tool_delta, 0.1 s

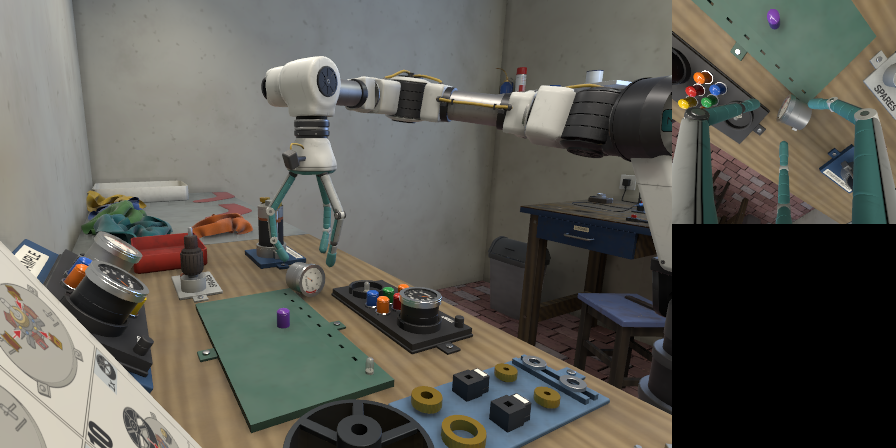R -40 196 696, 0 100 0, -64 0 77, 83, tips 0 -48 199, 42 24 199, -41 24 199. Camera 1126, 0 20 98, 100 -1 0

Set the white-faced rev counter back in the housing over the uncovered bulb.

R503505509499501497501t500500500i500500500m500500500
